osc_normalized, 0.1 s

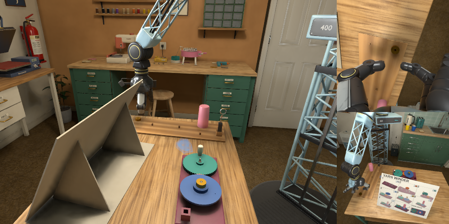R 684 -487 57, 0 1 -100, -47 -88 -1, 37, tips 0 -31 158, 30 124 157, 0 29 160, -30 125 157. Camera 1010 380 463, -43 -81 -40, -89 46 2

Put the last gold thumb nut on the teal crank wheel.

[0.020, -0.015, -0.037, 0.000, 0.000, 0.000, 0.52, 0.000, 0.000, 0.000, 0.000, 0.000, 0.000, 0.000, 0.000, 0.000, 0.000, 0.000, 0.000]
